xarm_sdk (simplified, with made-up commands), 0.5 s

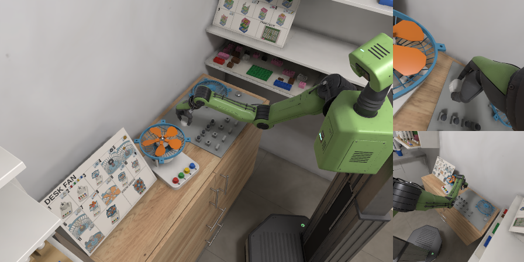R 630 -342 925, -5 6 -100, 80 -59 -7, 21, tips 15 22 124, 15 71 125, 7 45 63, -10 43 56. Base. Camera 508 720 2041, 4 -67 -74, -100 -7 1
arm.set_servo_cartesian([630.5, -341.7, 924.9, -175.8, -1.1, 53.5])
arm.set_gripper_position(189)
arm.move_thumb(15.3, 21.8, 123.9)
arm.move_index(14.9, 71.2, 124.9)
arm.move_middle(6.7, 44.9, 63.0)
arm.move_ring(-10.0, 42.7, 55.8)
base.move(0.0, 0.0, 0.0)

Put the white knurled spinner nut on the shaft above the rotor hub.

arm.set_servo_cartesian([652.4, -303.4, 1002.1, -176.3, -1.4, 61.0])
arm.set_gripper_position(52)
arm.move_thumb(16.2, 35.2, 121.1)
arm.move_index(17.0, 57.9, 122.1)
arm.move_middle(6.7, 45.0, 62.9)
arm.move_ring(-9.9, 42.7, 55.7)
